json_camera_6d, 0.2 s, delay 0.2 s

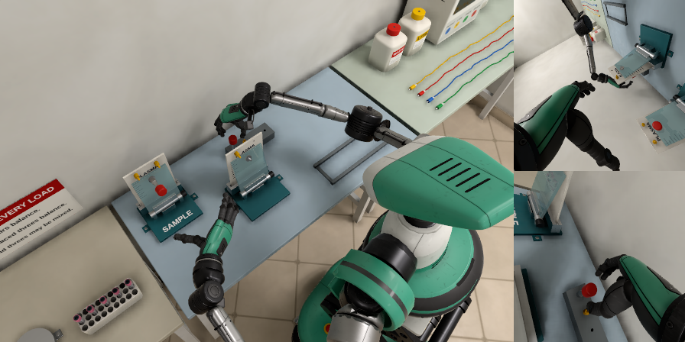R -85 -129 1343, 3 53 84, -98 -17 14, 53, tips 15 13 125, 24 80 125, 6 80 125, -10 40 66, -21 39 60. L -136 116 962, -60 -50 63, -78 54 -31, 96, tips 15 27 114, 21 -121 115, 4 -122 115, -13 -122 112, -28 -117 92. Base. Camera 1201, -3 -53 -85
{"right": {"position": [-0.085, -0.129, 1.343], "rotation": [-0.219, 0.828, -0.517, -0.975, -0.171, 0.139], "gripper": 0.053, "thumb": [0.015, 0.013, 0.125], "index": [0.024, 0.080, 0.125], "middle": [0.006, 0.080, 0.125], "ring": [-0.010, 0.040, 0.066], "little": [-0.021, 0.039, 0.060]}, "left": {"position": [-0.136, 0.116, 0.962], "rotation": [0.178, 0.678, 0.713, -0.784, 0.536, -0.314], "gripper": 0.096, "thumb": [0.015, 0.027, 0.114], "index": [0.021, -0.121, 0.115], "middle": [0.004, -0.122, 0.115], "ring": [-0.013, -0.122, 0.112], "little": [-0.028, -0.117, 0.092]}, "base": [0.000, 0.000, 0.000]}

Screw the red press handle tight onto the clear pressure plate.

{"right": {"position": [-0.085, -0.114, 1.361], "rotation": [-0.219, 0.831, -0.511, -0.976, -0.174, 0.134], "gripper": 0.037, "thumb": [0.015, 0.021, 0.125], "index": [0.024, 0.072, 0.125], "middle": [0.006, 0.072, 0.125], "ring": [-0.010, 0.040, 0.065], "little": [-0.021, 0.039, 0.060]}, "left": {"position": [-0.136, 0.116, 0.962], "rotation": [0.178, 0.678, 0.713, -0.784, 0.536, -0.314], "gripper": 0.096, "thumb": [0.015, 0.028, 0.113], "index": [0.021, -0.121, 0.115], "middle": [0.004, -0.122, 0.115], "ring": [-0.013, -0.123, 0.112], "little": [-0.029, -0.118, 0.092]}, "base": [0.000, 0.000, 0.000]}
